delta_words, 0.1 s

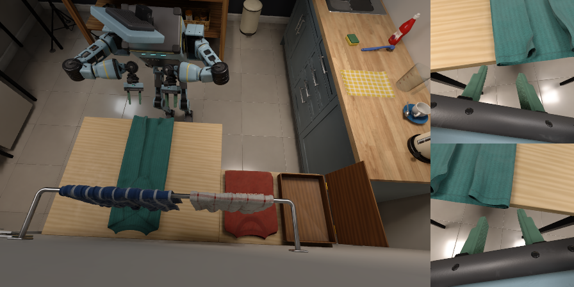R -470 1051 758, -2 68 -73, -94 -26 -22, 48. L -241 1052 745, -3 69 -72, -92 26 29, 48. Base. Camera 1131, 3 91 42, 100 -4 0

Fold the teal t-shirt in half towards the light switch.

R down 4 near 1 tipnear 2 ccw 5 tipleft 6 open 3 L left 1 down 5 near 1 tipnear 3 cw 5 tipright 6 open 3
